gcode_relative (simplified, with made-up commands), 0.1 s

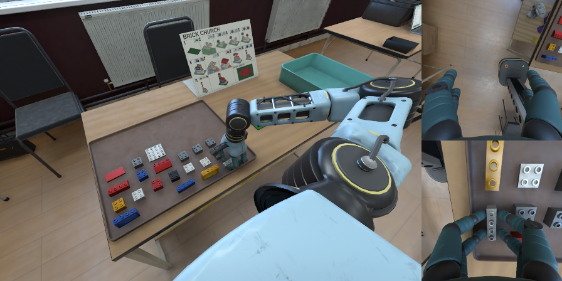R 307 -351 25, 0 0 -100, 99 -15 0, 19, tips 18 -18 131, 19 18 131, -19 17 131, -19 -17 131. L 397 338 314, 0 0 -100, 0 -100 0, 112, tips 19 66 131, 19 -66 131, -19 -66 131, -19 66 131. Head -44 50. Camera 107 -54 556, 46 -45 -77, -70 -72 0

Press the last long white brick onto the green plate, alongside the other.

T1 G91 G1 X0.0 Y0.0 Z0.0 A0.0 B0.0 C0.0 S10.4
